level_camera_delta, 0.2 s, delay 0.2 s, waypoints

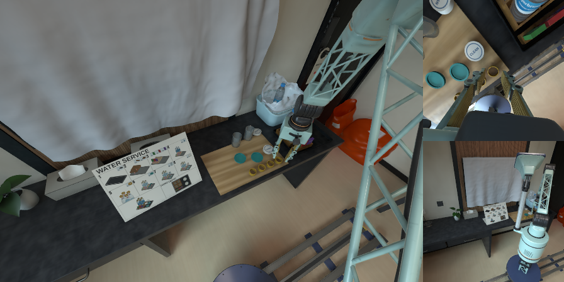R 389 754 538, 0 100 0, 92 0 -38, 52. Base. Camera 820, 0 76 65, 100 0 0

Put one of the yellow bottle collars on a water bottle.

R500510500501500500500 B500500501
